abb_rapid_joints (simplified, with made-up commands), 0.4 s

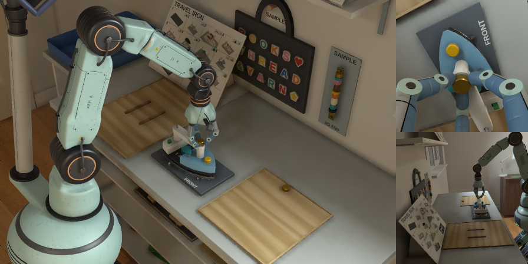R joints 13 4 119 3 48 -142, 360 -87 138, 0 0 -100, -60 80 0, 21, tips 0 -19 147, 16 9 147, -15 10 147. Torso joints 245. Base. Camera -560 -1107 1261, 52 58 -62, 75 -66 0
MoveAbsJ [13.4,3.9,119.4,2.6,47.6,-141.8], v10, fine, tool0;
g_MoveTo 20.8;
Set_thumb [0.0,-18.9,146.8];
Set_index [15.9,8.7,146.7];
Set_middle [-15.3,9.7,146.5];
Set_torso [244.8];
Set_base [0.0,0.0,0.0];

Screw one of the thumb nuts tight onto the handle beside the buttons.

MoveAbsJ [13.3,4.1,119.3,2.5,47.7,-91.1], v10, fine, tool0;
g_MoveTo 5.0;
Set_thumb [0.0,-8.4,142.2];
Set_index [4.5,2.9,140.3];
Set_middle [-5.6,1.9,140.2];
